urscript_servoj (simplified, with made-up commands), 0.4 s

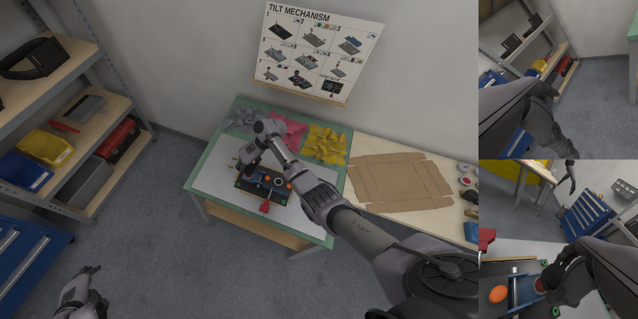R joints 29 17 62 52 -91 -88, 530 -317 869, 0 0 -100, 16 99 0, 47, tips 15 14 124, 23 76 125, 5 77 126, -11 40 66, -27 38 59. L joints -5 14 106 11 -63 4, 456 339 889, 0 0 -100, -100 0 0, 96, tips 15 12 123, 26 -105 124, 5 -106 125, -16 -106 122, -40 -102 103. Torso joints 571. Base. Head -36 60. Camera 214 -39 1668, 41 -29 -87, -58 -81 0
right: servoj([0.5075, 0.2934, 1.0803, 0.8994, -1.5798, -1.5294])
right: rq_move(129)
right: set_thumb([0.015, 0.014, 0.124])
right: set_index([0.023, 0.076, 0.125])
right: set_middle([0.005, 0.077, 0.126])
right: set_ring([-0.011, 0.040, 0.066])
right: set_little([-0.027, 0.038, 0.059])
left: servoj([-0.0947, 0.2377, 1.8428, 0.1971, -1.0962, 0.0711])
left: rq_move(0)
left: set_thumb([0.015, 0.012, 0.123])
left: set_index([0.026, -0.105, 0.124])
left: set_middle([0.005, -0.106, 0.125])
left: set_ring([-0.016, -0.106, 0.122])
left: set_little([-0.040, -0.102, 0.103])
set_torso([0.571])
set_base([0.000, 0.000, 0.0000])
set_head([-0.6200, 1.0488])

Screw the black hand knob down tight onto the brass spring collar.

right: servoj([0.2395, 0.2802, 1.4543, 0.7095, -1.2193, -0.7691])
right: rq_move(175)
right: set_thumb([0.017, 0.045, 0.117])
right: set_index([0.022, 0.062, 0.122])
right: set_middle([0.005, 0.062, 0.121])
right: set_ring([-0.011, 0.040, 0.063])
right: set_little([-0.027, 0.038, 0.056])
set_head([-0.6184, 1.0490])
